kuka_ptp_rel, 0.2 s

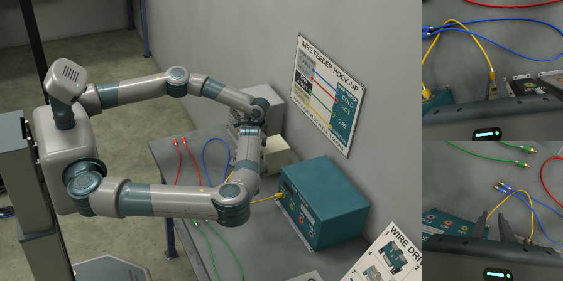R joints 100 38 -100 100 92 -82 48, 645 -197 134, 10 2 -100, -24 97 -1, 32. L joints 94 3 -107 50 -71 84 -135, 734 12 71, -11 0 -99, 0 100 0, 17. Torso joints 667. Base. Camera 51 -1278 1364, 29 72 -63, 93 -37 0

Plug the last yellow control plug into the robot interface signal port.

R: PTP_REL {A1 -0.13, A2 -2.25, A3 -0.26, A4 -2.70, A5 2.88, A6 -3.29, A7 -13.69}
L: PTP_REL {A1 -0.58, A2 -1.54, A3 0.08, A4 -4.31, A5 0.14, A6 0.85, A7 -2.54}
L: GRIP(0.0)
